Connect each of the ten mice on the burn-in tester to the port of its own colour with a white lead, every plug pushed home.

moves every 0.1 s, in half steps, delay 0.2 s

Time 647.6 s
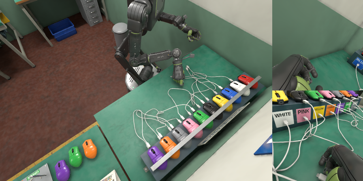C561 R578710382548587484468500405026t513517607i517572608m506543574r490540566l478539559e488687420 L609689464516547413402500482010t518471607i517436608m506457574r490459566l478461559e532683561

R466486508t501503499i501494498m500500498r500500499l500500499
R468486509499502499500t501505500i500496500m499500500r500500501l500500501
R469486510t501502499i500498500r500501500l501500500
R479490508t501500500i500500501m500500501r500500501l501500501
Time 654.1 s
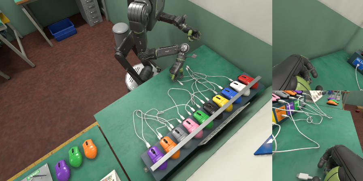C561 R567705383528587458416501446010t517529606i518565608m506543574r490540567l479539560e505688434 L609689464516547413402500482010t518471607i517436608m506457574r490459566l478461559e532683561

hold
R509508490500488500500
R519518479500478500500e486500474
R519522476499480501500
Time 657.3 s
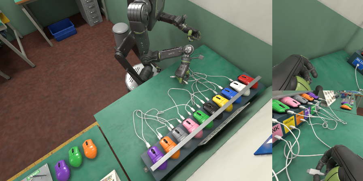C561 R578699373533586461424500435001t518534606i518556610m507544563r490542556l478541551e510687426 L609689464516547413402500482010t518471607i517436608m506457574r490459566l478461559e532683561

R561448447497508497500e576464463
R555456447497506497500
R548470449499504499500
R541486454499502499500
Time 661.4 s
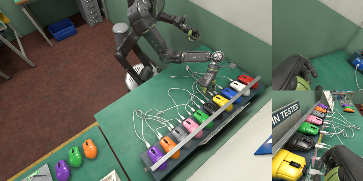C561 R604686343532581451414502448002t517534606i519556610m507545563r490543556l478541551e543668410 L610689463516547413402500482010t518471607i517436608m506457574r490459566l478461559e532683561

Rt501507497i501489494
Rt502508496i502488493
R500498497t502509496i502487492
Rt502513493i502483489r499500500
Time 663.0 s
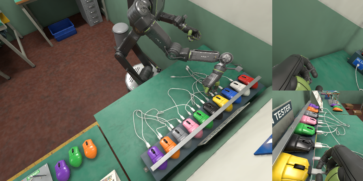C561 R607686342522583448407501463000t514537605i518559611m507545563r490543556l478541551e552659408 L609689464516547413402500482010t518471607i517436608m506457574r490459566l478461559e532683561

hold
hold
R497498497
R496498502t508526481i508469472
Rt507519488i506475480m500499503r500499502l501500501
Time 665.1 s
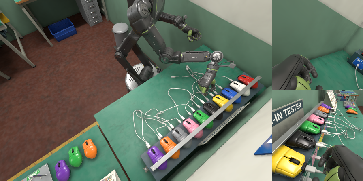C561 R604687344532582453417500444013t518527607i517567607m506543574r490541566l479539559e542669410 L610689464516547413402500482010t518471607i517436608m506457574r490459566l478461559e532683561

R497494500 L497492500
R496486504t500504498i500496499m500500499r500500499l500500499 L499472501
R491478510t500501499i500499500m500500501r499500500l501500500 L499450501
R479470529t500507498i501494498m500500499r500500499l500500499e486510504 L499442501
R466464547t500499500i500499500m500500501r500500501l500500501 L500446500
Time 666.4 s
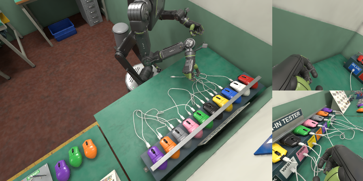C561 R587681370560565453437502422009t518529606i518564607m506543574r490540566l478539560e507686419 L610676464516547413402500482010t518471607i517436608m506457574r490459566l478461559e537684559

R463520553486460468500e365462483
R475514540492470476500e410464484
R488508522495484488500
hold
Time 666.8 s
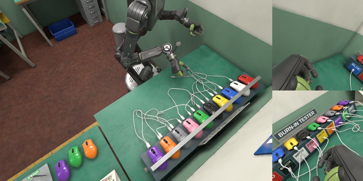C561 R579685384585542469465501406009t518529606i518564607m506543574r490540566l478539560e470682416 L609676464516547413402500482010t518471606i517436608m506457574r490459566l478461559e537684559

hold
hold
hold
hold
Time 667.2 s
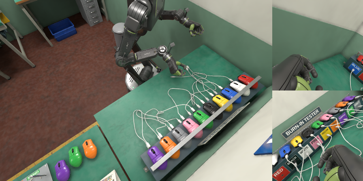C561 R577686388591534477475500403009t518529606i518564607m506543574r490540566l478539560e465679415 L609676464516547413402500482010t518471607i517436608m506457574r490459566l478461559e537684559

hold
R501500499 L501500501
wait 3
B500500498
B500499492
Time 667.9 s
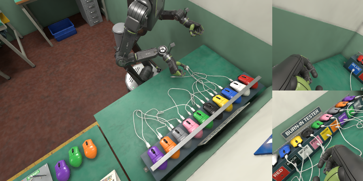C561 R577686388591534477475500403009t518529606i518564607m506543574r490540566l478539560e465679415 L609676464516547413402500482010t518471607i517436608m506457574r490459566l478461559e537684559

B500499484
B500498476
B501498469
B501497462
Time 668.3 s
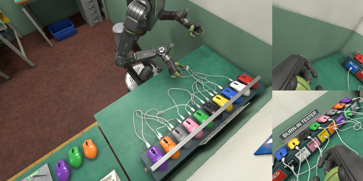C561 R573686385590534474472500404009t518529606i518564607m506543574r490540566l478539560e463679415 L608676460513547413401500485010t518471606i517436608m506457574r490459566l478461559e538684559

B500497455
B500497448
R500498500 B500496442
B501495437
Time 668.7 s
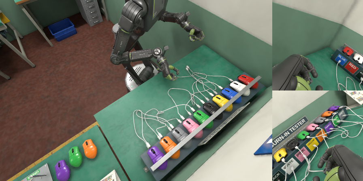C561 R559686377586534463460500408009t518529606i518564607m506543574r490540566l478539560e455679420 L604677447502547412400500498010t518471607i517436608m506457574r490459566l478461559e546684554

B501495432
B501495428
B500495425
B500495422
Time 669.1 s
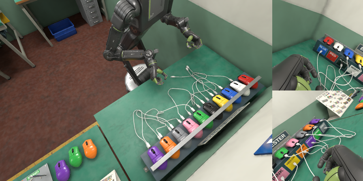C561 R535686367577534446443500418009t518529606i518564607m506543574r490540566l478539560e442679430 L593676427485547413402500518010t518471607i517436608m506457574r490459566l478461559e557684544

B500495420
B501494419
B501494418
B501494418
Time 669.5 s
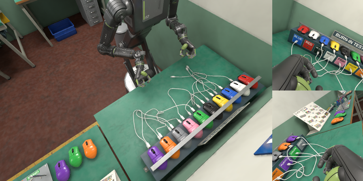C561 R505686362562534429425500434009t518529606i518564607m506543574r490540566l478539560e429679446 L575676407464547419409500541010t518471607i517436608m506457574r490459566l478461559e568684529

B500494419
B500495421
B500495424
B501495427
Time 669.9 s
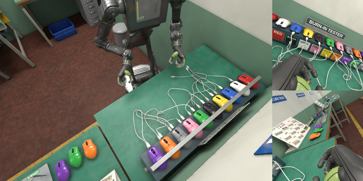C561 R472686365543534416411500455009t518529606i518564607m506543574r490540566l478539560e420679464 L551677391445547431422500562010t518471606i517436608m506457574r490459566l478461559e575684511

B501495431
B500496435
B500496440
B501496446
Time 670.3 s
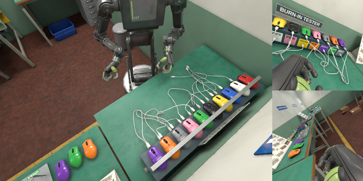C561 R445686374523534409403500475009t518529606i518564607m506543574r490540566l478539560e416679483 L528677382431547445437500578010t518471607i517436608m506457574r490459566l478461559e577684494

B501496453
B500497460
B500498466
B500498474
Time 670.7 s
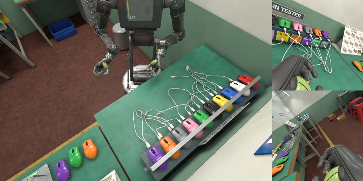C561 R427686384508534406400500491009t518529606i518564607m506543574r490540566l478539560e416679498 L510676379423547456450500587010t518471607i517436608m506457574r490459566l478461559e576684480

B500499481
B500499489
hold
hold
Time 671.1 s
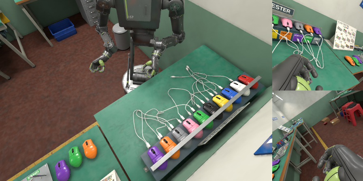C561 R420686390501534406400500499009t518529606i518564607m506543574r490540566l478539560e417679505 L502676379420547462457500590010t518471607i517436608m506457574r490459566l478461559e575684474

hold
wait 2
Le484502512
Le469506523
L504500501500502500500e477504520
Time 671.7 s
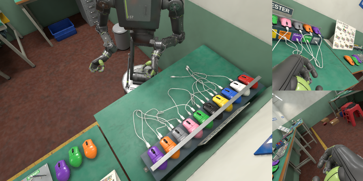C561 R419686390501534406400500499009t518529606i518564607m506543574r490540566l478539560e417679505 L501676379420547462457500590010t518471607i517436608m506457574r490459566l478461559e575684474

L524504506501512496500e542488498
L549508511502526491500e613464475
L576514517504540487500e660430466
L593518522505550486500e675396466
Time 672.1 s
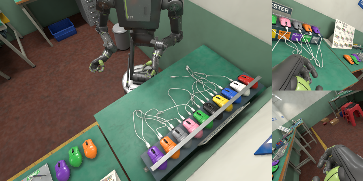C561 R419686391501534406400500499009t518529606i518564607m506543574r490540566l478539560e417679505 L503677379420548465461501592010t518471607i517436608m506457574r490459566l478461559e575684476

L590514522502550486500e659374463
L578510521501546487500e632360457
L568510520501540487500e606352450
L557508514501532490500e576362448
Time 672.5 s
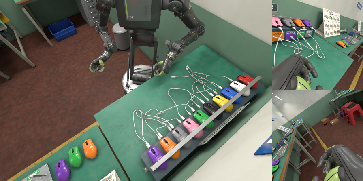C561 R420686390501534406400500499009t518529606i518564607m506543574r490540566l478539560e417679505 L521681385419558494494501600010t518471607i517436608m506457574r490459566l478461559e610663469

L547508510500526492500e548386452
L546508509498524490500e526426475
L544508510498526490500e506484508
L558512517498536490500e493526534
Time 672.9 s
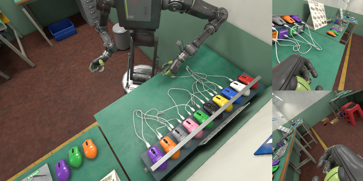C561 R420686390501534406400500499009t518529606i518564607m506543574r490540566l478539560e417679505 L535683389425564515520501598010t518471606i517436608m506457574r490459566l478461559e627635459

L582516525496550486500
L597516530492558485500
L601516531489562485500
L604518531486564485500
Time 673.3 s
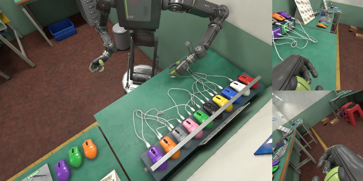C561 R420686390501534406400500499009t518529606i518564607m506543574r490540566l478539560e417679505 L549686394437571532545500589010t518471606i517436608m506457574r490459566l478461559e627635463

L604518531486564485500e506482473
L598520531487560488500e507476471
L594524530487558488500
L575538524490546491500
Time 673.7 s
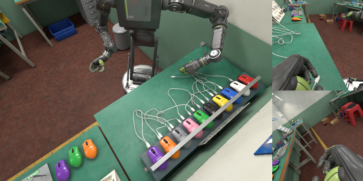C561 R420686390501534406400500499009t518529606i518564607m506543574r490540566l478539560e417679505 L573691401463580547580502560010t518471606i517436608m506457574r490459566l478461559e628634461

L549552517493532493500
L525552511496518496500
L507542504
L499526501
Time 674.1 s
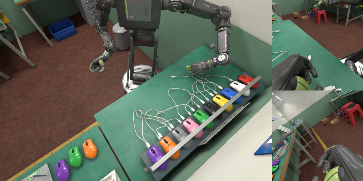C561 R420686390501534406400500499009t518529606i518564607m506543574r490540566l478539560e417679505 L590699406484586548595501530009t518471606i517436608m506457574r490459566l478461559e627634456

hold
hold
hold
hold
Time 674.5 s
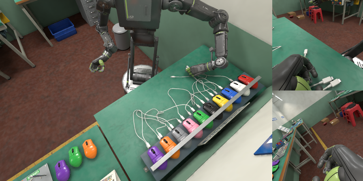C561 R420686390501534406400500499009t518529606i518564607m506543574r490540566l478539560e417679505 L591706406486587548596501527009t518471606i517436608m506457574r490459566l478461559e626638455

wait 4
L497498500e488532511
Le474560520
Le466570520
Le461570513
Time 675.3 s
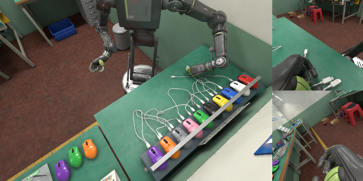C561 R420686390501534406400500499009t518529606i518564607m506543574r490540566l478539560e417679505 L591706406486587548596501527009t518471606i517436608m506457574r490459566l478461559e625640456

L497498500e458568508
Le452564503
Le447562496
Le447558490
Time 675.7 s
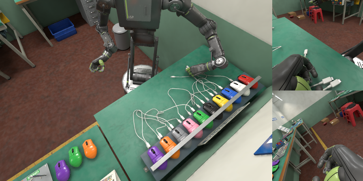C561 R420686390501534406400500499009t518529606i518564607m506543574r490540566l478539560e417679505 L591706406486587548596500527009t518471606i517436608m506457574r490459566l478461559e617656460

Le457544488
L497498500
hold
hold
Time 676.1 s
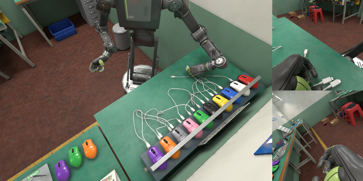C561 R420686390501534406400500499009t518529606i518564607m506543574r490540566l478539560e417679505 L591706406486587548596501527009t518471606i517436608m506457574r490459566l478461559e606668459

L490508499e504496501
L480518498503500500500e509492502
L480522498e509492502
L484520499e506496503
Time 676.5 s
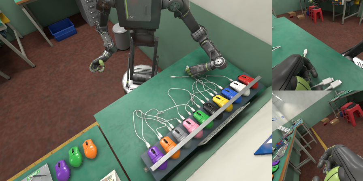C561 R420686390501534406400500499009t518529606i518564607m506543574r490540566l478539560e417679505 L590707406486587548596500527009t518471606i517436608m506457574r490459566l478461559e606668459

L492518500e506496503
L499516501t500501500i500499500e507492501
L503508503e510488504
L506504505t500502500i500498500e513488506
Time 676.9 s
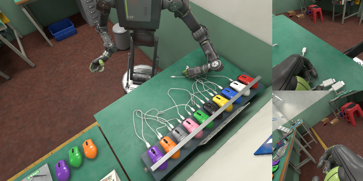C561 R420686390501534406400500499009t518529606i518564607m506543574r490540566l478539560e417679505 L588711406486586549596500527010t518471606i517436608m506457574r490459566l478461559e607666459

L507504507r501501499e513488506
L508504509t500502500e512486508
L506504514t499502500e512486511
L504504517e512488514
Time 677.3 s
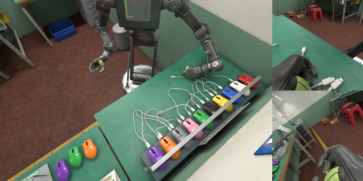C561 R419686390501534406400500499009t518529606i518564607m506543574r490540566l478539560e417679505 L588712406486587548596500527012t518472606i518434608m506457574r490459567l478461559e610664460

L500504518e512488516
L497504521i499499500r500501499e511488515
hold
Lt501500501
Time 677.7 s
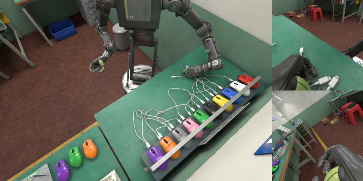C561 R420686390501534406400500499009t518529606i518564607m506543574r490540566l478539560e417679505 L589712408486587548596500527013t517473606i518434608m506457574r491460566l478461559e613661462

hold
Li500501500
Lt501497499i501504499m500500499r500500499l501500499
L498504509t501494498i501507498m500500497r500500497l501500497
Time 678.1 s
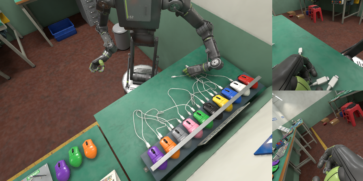C561 R420686390501534406400500499009t518529606i518564607m506543574r490540566l478539560e417679505 L589712410486587548596500527013t517473606i517433608m506457574r490460566l478461559e613660463

L496504510t501491497i501508497
L496504510t501488496i502510496m500500497r500500497
Lt501488496i502509496m500500497r500500497l500500498
Lt500503501i500500501m500500503r500500502l500500503
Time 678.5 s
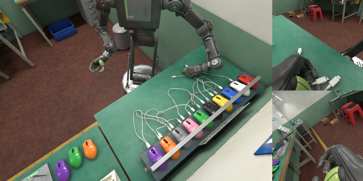C561 R420686390501534406400500499009t518529606i518564607m506543574r490540566l478539560e417679505 L588712410486587548596500527006t518468605i518439606m507457572r491460564l479461557e613660463

Lt500498499i500506499m500500502r499500501l500500501
Lt501492496i501511495m500500499r499499498l500499499
Lt501489495i502512494r500500497l500500497
Lt501487495i502512494m500500497r500500497l501500498
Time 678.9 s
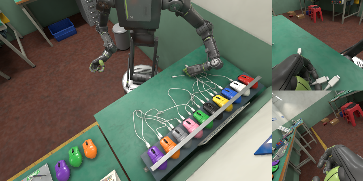C561 R420686390501534406400500499009t518529606i518564607m506543574r490540566l478539560e417679505 L588712410486587548596500527002t518467605i518442606m507457572r490460564l479461558e613660464

L497502506501500499500m500500497r500500497l501499498
Lt501487494i503513494m500500497l501499498
Lm500500497r500500497l500500498
Lm500500497r500499497l500500498
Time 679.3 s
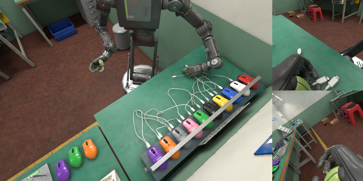C561 R420686390501534406400500499009t518529606i518564607m506543574r490540566l478539560e417679505 L588712410486587548596500527002t518466606i518442607m507457568r490459561l479460555e613660464

hold
L499502504
L499492504t501486493i503514493m500499498r500499498l500499499
L500478503501496499500e516480506
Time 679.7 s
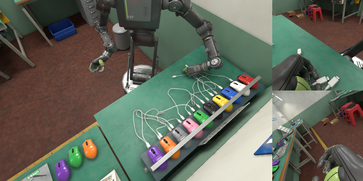C561 R420686390501534406400500499009t518529606i518564607m506543574r490540566l478539560e417679505 L588712410486587548596500527002t518466606i518442607m507457565r490459558l479459553e613660464

L508460494500480500500t501487494i503512493l500499499e525466517
L516454488500462500500t501491496i502509495m500499499r499499499e516474533
L522464485500446500500t500493497i500507496e501492547
L525476484500438500500t501494497
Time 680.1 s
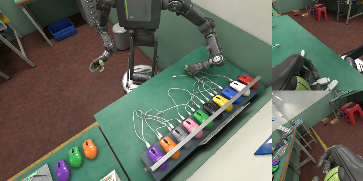C561 R420686390501534406400500499009t518529606i518564607m506543574r490540566l478539560e417679505 L590706410482586547593500537001t518465606i523443609m507456563r490458556l478458551e616656466

L526480483500436500500t501493496
L526482483500436500500t501493496
L523482483500436500500t501492496i502508495
L523482483501436499500t500494497i501507496
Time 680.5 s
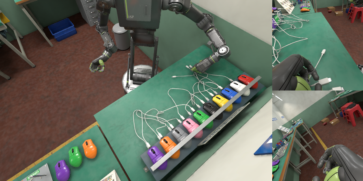C561 R420686390501534406400500499009t518529606i518564607m506543574r490540566l478539560e417679505 L595701406462586534566500575002t517466606i518443608m507455562r489457556l478458551e615656477

L526484483501436499500t500493497
L526484483499436499500
L523482483499436499500t500494497
L522482485500436500500
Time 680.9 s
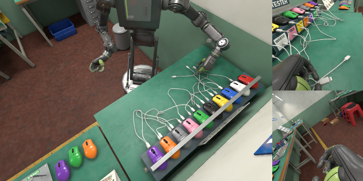C561 R420686391501534406400500499009t518529606i518564607m506543574r490540566l478539560e417679505 L600698401451586512523499597002t517465606i518443608m507455562r489457556l478458551e609658488

L522484482500436500500t500493496i502508495
L522486482499436499500t500494497i502507496
L520490483499436499500t500492496i502508495
L520494483500436500500t499494497i501507496
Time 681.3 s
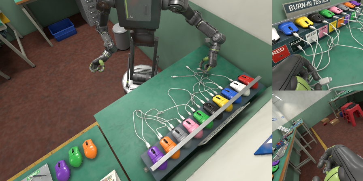C561 R420686391501534406400500499009t518529606i518564607m506543574r490540566l478539560e417679505 L606694397451586487474499597002t517466606i519443608m507455562r489457556l478458551e601661497

L520498480500434500500t502495498i500504499
L520500480499436499500t502495498i500504499
L520502480499436499500t501499502i499500502m500502512r501503510l501503509
L520504480500436500500t501498502i500500502
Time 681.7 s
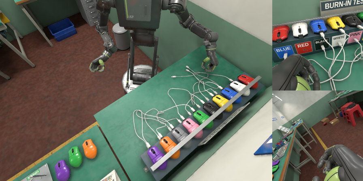C561 R420686391501534406400500499009t518529606i518564607m506543574r490540566l478539560e417679505 L611693393462586465431500573000t517460604i520449605m507455562r489457556l478458551e591668499

L519504482500436500500t501497502e452542449
L512502487501458499500t501498499i501502499l500500502e483520471
L505500494501484499500t501497498i501503498m500500497r500500497l500500497e498504490
Li500503498l501500497e501500499
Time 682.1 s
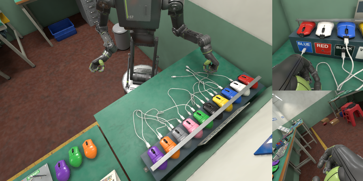C561 R420686390501534406400500499009t518529606i518564607m506543574r490540566l478539560e417679505 L616694388482585451406500534000t517460607i519448608m507457574r490460566l479461560e577679490

Li500503499
L499498499500500500500m500500498r500499498l500499498
L499498499m500499498 B504496500
Lt500498499i500502499 B512488500
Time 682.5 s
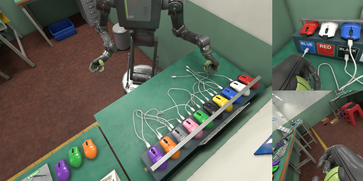C561 R420686391501534406400500499009t518529606i518564607m506543574r490540566l478539560e417679505 L617694388484586451405500531000t517460606i519449608m507457570r491460563l479461557e577680488

Lr499499499l500500499 B521480500
B523477500
Lt501499499 B517483500
hold
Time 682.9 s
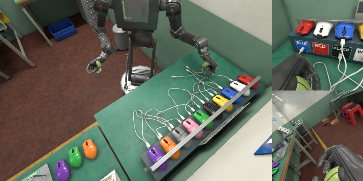C561 R413686386501534406400500499009t518529606i518564607m506543574r490540566l478539560e411679501 L610694383483585451405500531000t517460606i519449608m507456569r490459561l478460555e572680484

hold
hold
hold
hold
